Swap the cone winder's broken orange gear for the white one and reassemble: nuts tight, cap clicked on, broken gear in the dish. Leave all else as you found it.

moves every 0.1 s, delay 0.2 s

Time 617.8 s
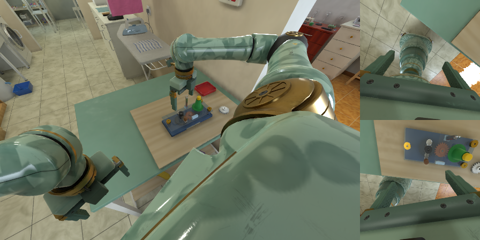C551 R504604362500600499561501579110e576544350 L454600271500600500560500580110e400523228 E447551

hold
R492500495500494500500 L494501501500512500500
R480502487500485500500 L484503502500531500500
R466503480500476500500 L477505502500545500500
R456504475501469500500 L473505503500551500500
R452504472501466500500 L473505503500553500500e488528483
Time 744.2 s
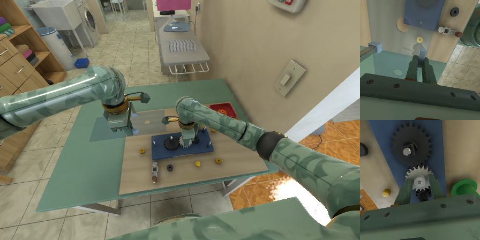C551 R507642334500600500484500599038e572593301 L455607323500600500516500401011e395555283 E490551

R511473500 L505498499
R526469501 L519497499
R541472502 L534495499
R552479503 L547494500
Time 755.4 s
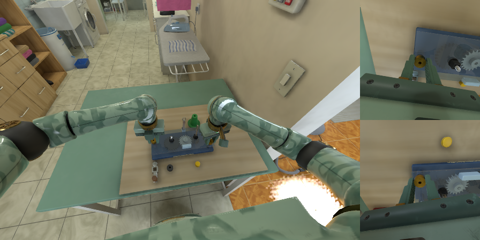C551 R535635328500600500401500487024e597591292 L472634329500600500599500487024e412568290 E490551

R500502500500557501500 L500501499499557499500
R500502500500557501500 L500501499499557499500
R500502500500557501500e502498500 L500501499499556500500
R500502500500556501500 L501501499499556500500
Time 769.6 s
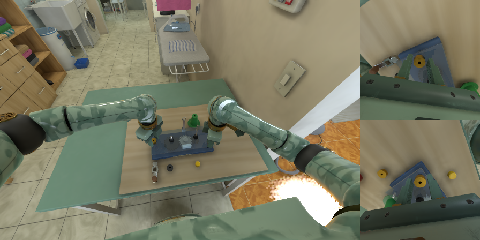C551 R535635328500600500476500403024e596593290 L472634328500600500547500588024e412563292 E490551

R500500500500505500500 L500499500500505500500
R500500500500525500500 L500499500500524500500
R500500500500545500500e501498501 L500500500500544500500
R500500500500554501500 L500500500500554500500
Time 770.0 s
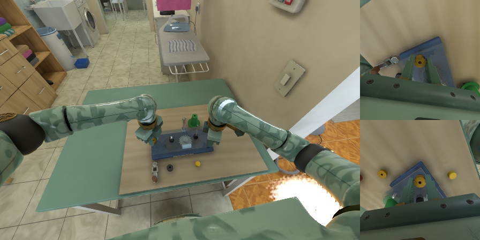C551 R535635328500600500470500405024e596592291 L472634328500600500553500585024e412563292 E490551

R500500500500555501500 L500500500499556499500
R500500499500555501500e502498502 L501500500499556499500
R500500499500556501500 L501500500499556499500
R500500499500556501500 L501500500500555499500
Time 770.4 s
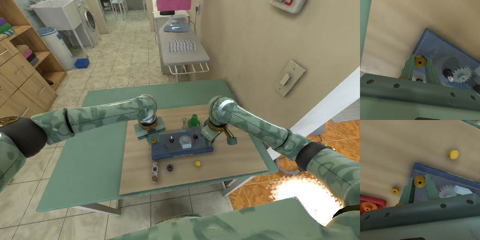C551 R535636328500600500412500452024e597591292 L472634329500600500597500524024e412566291 E490551

R499500499500556501500e501497501 L501500500500555499500
R499500499500556501500 L501500500500556499500
R499500500500556501500 L502500500500556499500
R499500500500555501500e501499501 L502500499499556499500
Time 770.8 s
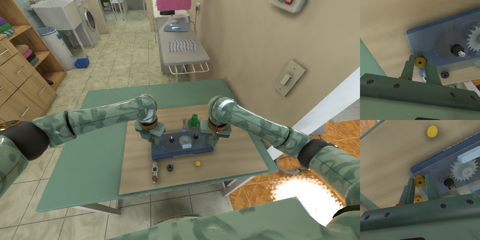C551 R535635328501600500402501521024e597590293 L472634328499600500590501456024e413567290 E490551

R499500500500555501500 L502500499499556499500
R499500500501556501500 L502500499499556499500
R499500500501557502500 L502500499499556498500
R499500500501556502500e502499500 L502500498498556498500
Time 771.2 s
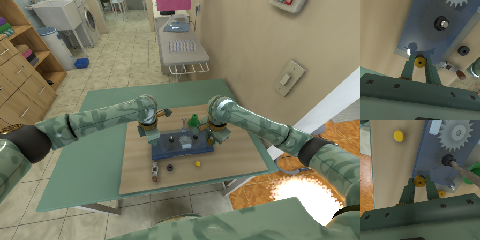C551 R535635328501600499455501589024e598588294 L472634329499600501521501402024e413570289 E490551

R499500500501556501500 L502500498498556499500
R499500500501556501500 L502500498499556499500
R499500500501556501500e501499500 L502500498499556499500
R499500500501555501500 L502500498499556499500
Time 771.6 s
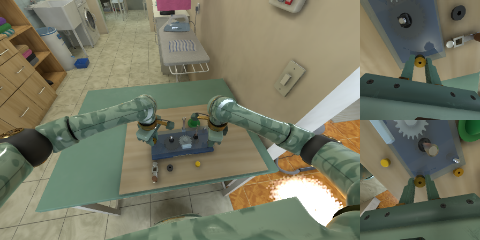C551 R535635328501600499534501594024e599586295 L472634328500600501444501417024e412572288 E490551

R499500500501555501500 L501500497499556499500
R499500500501556501500e501498500 L501500497498556499500
R499500500501556501500 L501500497498556499500
R500500500501556501500 L501500497499556499500
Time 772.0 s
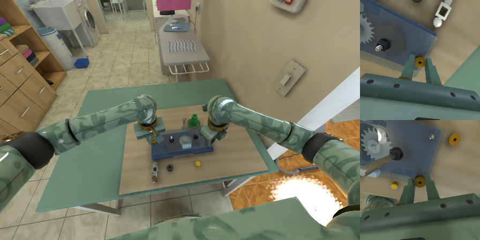C551 R535635327500600499591500541024e599585295 L472634328500600501401500483024e413574287 E490551

R500500500501556501500e501499500 L501500497499556499500
R500500500501556501500 L501500497499556499500
R500500500501550501500 L500500497498551499500
R500500500501531501500 L500500498498531499500
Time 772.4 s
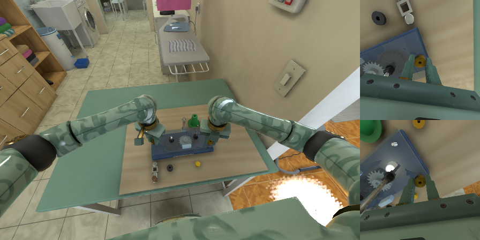C551 R535636328500600499593499462024e600584296 L472634329500600501420499560024e413576286 E490551

hold
L500500498499502500500
hold
hold
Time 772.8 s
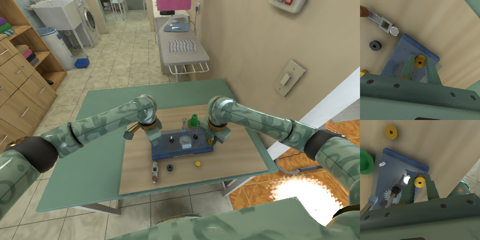C551 R535636328500600499572499431024e600584296 L472634329500600501447499585024e414577286 E490551

R500500500501500501510 L500500497499499500510
R500500500501500501509 L500500497499499500509
L500500498
R500499500500500500500
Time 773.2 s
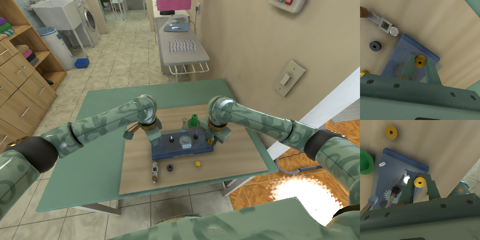C551 R535636328500600500572500431034e600584296 L472634328500600500448500585034e414577286 E490551

R500499500500495500500 L500500500500495500500
R499499500500476500500 L500500500500476500500e500502499
R500500499500456499500 L500500500500456500500
R500500499500446499500e498505498 L500500499500446500500
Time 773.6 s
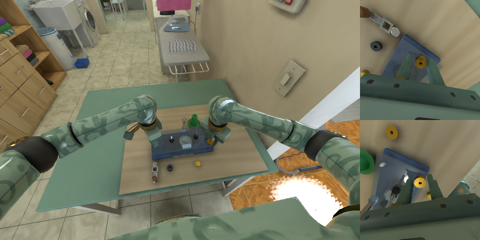C551 R535636328500600500576500436033e600584296 L472634328500600500442500582033e414577286 E490551

R500499500500444500500 L500499500500444501500
R500499500500444500500 L500499500500444501500
R500500499500444499500e498504498 L500499500500444501500
R500500499500445499500 L500500499500444501500
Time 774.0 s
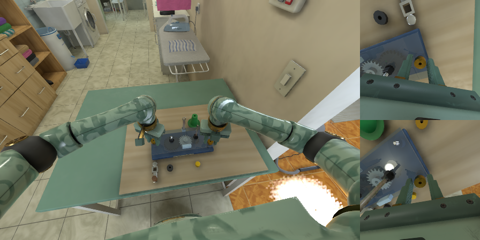C551 R535635328500600500600500496033e600585295 L472634328501600500404501529033e413576286 E490551

R499500500500444500500 L500499500501444501500
R500499500500444500500 L500499500501444501500
R500500500501444499500e498504497 L500500500500445500500
R500499500501444499500 L500500500500444500500
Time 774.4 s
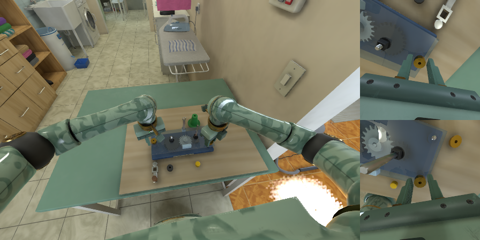C551 R535636328500600499564501576033e599586295 L472634328500600501419500442033e413573288 E490551

R500500499500445499500 L500499500500444501500
R500500500500445499500e498504497 L500499500500444501500e501498502
R500500500500444500500 L500499500500445501500
R500499499500444500500 L500500499500445500500
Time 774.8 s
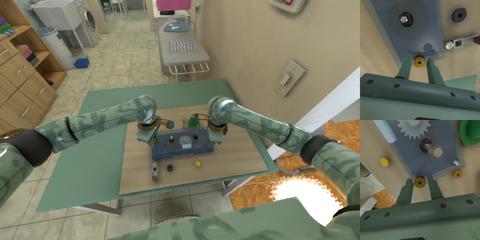C551 R535636328500600500490500599033e598588294 L472634329500600501486501401033e413571288 E490551

R500499499500444499500e499504497 L500499499500444500500
R500500499500445499500 L500499500500444501500
R500500500500445500500 L500499500500444501500
R500499500500444500500e499504497 L500500500501444501500
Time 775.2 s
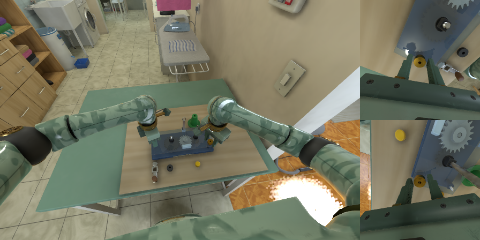C551 R535636328500600500421500561033e597590293 L472634328500600500561500421033e412569289 E490551

R500499500501444500500 L500500500501444501500
R500500499501444499500 L500499500500445500500
R501500500500444499500e498504497 L500499500500445500500
R500500500500444499500 L500499499500444500500
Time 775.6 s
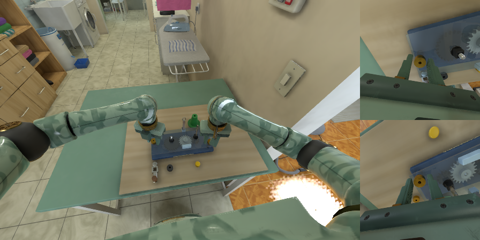C551 R535636328500600500401500486033e597591292 L472634329499600500599501490033e413567290 E490551

R500500500500445500500 L500499499501444501500
R500499499500445500500e498504497 L500500500500444501500
R500499499500449499500 L500500500500450500500
R499500500500469500500 L500499500500469500500
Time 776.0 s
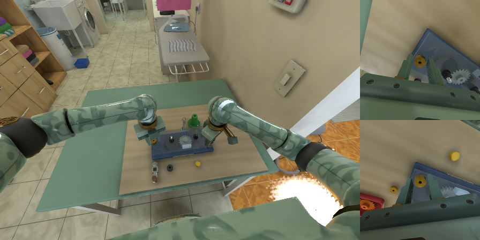C551 R535636328500600500442500419033e596592291 L472634328499600500576501565033e413564291 E490551

R500500500500489500500
hold
hold
R500499500500500500467 L500500500501500500467
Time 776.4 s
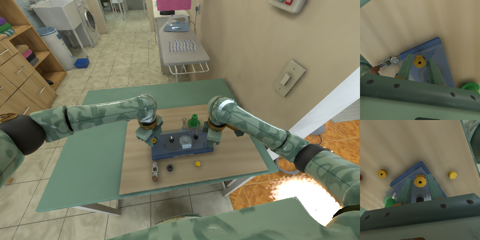C551 R535636328500600500476500403033e596593290 L472634328500600499547501588033e413563292 E490551

hold
L500500499500500500500
hold
R500499500501505500500 L500500500500505500500
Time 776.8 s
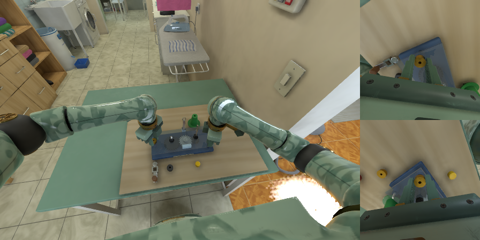C551 R535636328500600500476500403024e596593290 L472634329500600500547500588024e413563292 E490551

R500500500501525500500 L500500500500525500500
R500500500500544500500e501498501 L500500500500545499500
R500500500500554500500 L500500500499554499500
R500500500500556500500 L500500500499555499500
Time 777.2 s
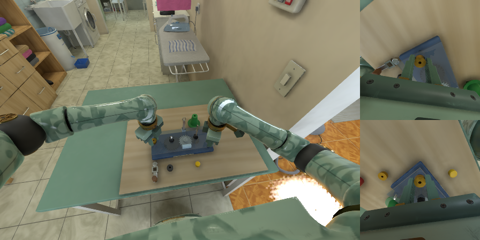C551 R535636328500600500455500411024e596592291 L472634328500600500566500575024e412564291 E490551

R500500500500556501500e502498502 L501500500500556500500e501510497
R500500499501556501500 L501500500500556500500
R500500499501555501500 L501500500499556499500
R500500499500555501500e501497501 L501500500499556499500
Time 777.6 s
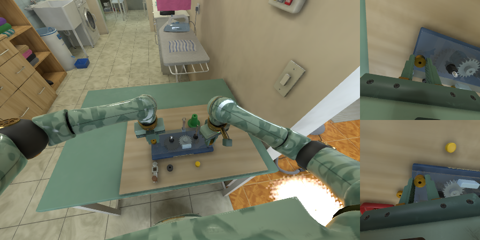C551 R535636328500600500408500461024e597591292 L472634329500600500599500515024e413567290 E490551

R500500499500556501500 L501500499500556499500
R500500499500556501500 L501500499500556499500
R500500499500556501500e502498502 L501500499499556499500
R499500499500556502500 L501500499499555499500
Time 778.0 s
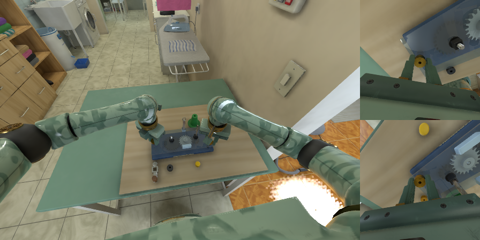C551 R535636328501600500408501539024e597590292 L472635329499600500579501439024e413569289 E490551

R499500499500556502500 L501500499499555499500
R499500499500556501500e501498500 L501500499499556499500
R499500499500556501500 L501500499499556499500
R499500499501556501500 L501500499499556499500
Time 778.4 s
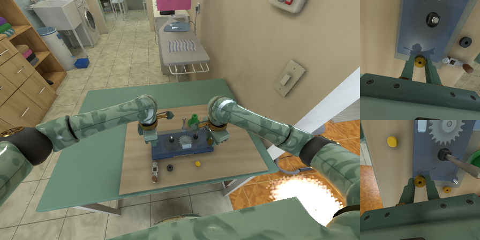C551 R535636328501600500474501597024e598588294 L472634329499600501501501400024e413572288 E490551

R499500499501556501500e502499501 L501500499499556499500
R499500500501555501500 L501500499498556499500
R499500500501556501500 L501500498498556499500
R499500500501556501500e502498500 L501500498499556499500
